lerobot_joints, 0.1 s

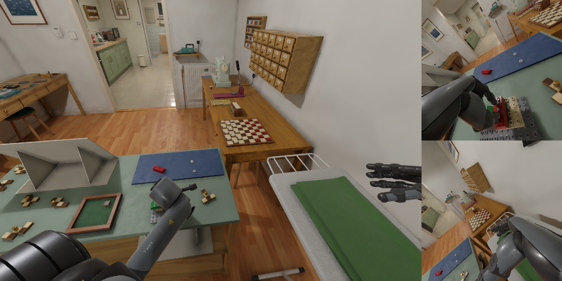R joints 11 70 3 114 -80 56 -122, 503 -167 397, -2 88 -47, 96 -11 -25, 96, tips 17 -13 122, 29 106 123, 6 107 125, -18 107 121. L joints -22 12 -5 128 -22 -85 62, 387 379 86, 3 0 -100, -52 -85 -2, 4, tips 17 -33 123, 25 -63 125, 6 -44 75, -13 -40 67. Torso joints 694. Camera 122 38 684, 70 40 -60, 49 -87 0
{"right_j1.pos": 10.6, "right_j2.pos": 69.9, "right_j3.pos": 3.0, "right_j4.pos": 114.0, "right_j5.pos": -80.0, "right_j6.pos": 56.1, "right_j7.pos": -121.7, "right_grip.pos": 100, "right_thumb_x.pos": 16.8, "right_thumb_y.pos": -12.7, "right_thumb_z.pos": 121.9, "right_index_x.pos": 29.1, "right_index_y.pos": 105.9, "right_index_z.pos": 123.5, "right_middle_x.pos": 5.6, "right_middle_y.pos": 107.0, "right_middle_z.pos": 124.6, "right_ring_x.pos": -18.0, "right_ring_y.pos": 106.8, "right_ring_z.pos": 121.1, "left_j1.pos": -22.1, "left_j2.pos": 12.1, "left_j3.pos": -5.1, "left_j4.pos": 127.6, "left_j5.pos": -21.7, "left_j6.pos": -85.5, "left_j7.pos": 61.6, "left_grip.pos": 4, "left_thumb_x.pos": 17.2, "left_thumb_y.pos": -33.1, "left_thumb_z.pos": 122.6, "left_index_x.pos": 25.0, "left_index_y.pos": -63.0, "left_index_z.pos": 124.7, "left_middle_x.pos": 5.6, "left_middle_y.pos": -44.2, "left_middle_z.pos": 74.8, "left_ring_x.pos": -13.1, "left_ring_y.pos": -40.0, "left_ring_z.pos": 66.7, "t1.pos": 694.4}

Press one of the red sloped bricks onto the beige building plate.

{"right_j1.pos": 10.7, "right_j2.pos": 69.9, "right_j3.pos": 3.0, "right_j4.pos": 114.0, "right_j5.pos": -80.0, "right_j6.pos": 56.2, "right_j7.pos": -121.6, "right_grip.pos": 100, "right_thumb_x.pos": 16.8, "right_thumb_y.pos": -12.7, "right_thumb_z.pos": 121.9, "right_index_x.pos": 29.1, "right_index_y.pos": 105.9, "right_index_z.pos": 123.5, "right_middle_x.pos": 5.6, "right_middle_y.pos": 107.0, "right_middle_z.pos": 124.6, "right_ring_x.pos": -18.0, "right_ring_y.pos": 106.8, "right_ring_z.pos": 121.1, "left_j1.pos": -22.3, "left_j2.pos": 12.1, "left_j3.pos": -5.3, "left_j4.pos": 124.5, "left_j5.pos": -21.7, "left_j6.pos": -84.3, "left_j7.pos": 62.2, "left_grip.pos": 0, "left_thumb_x.pos": 17.2, "left_thumb_y.pos": -39.1, "left_thumb_z.pos": 121.6, "left_index_x.pos": 23.9, "left_index_y.pos": -55.0, "left_index_z.pos": 122.7, "left_middle_x.pos": 5.6, "left_middle_y.pos": -44.2, "left_middle_z.pos": 71.8, "left_ring_x.pos": -13.1, "left_ring_y.pos": -40.0, "left_ring_z.pos": 63.7, "t1.pos": 692.8}
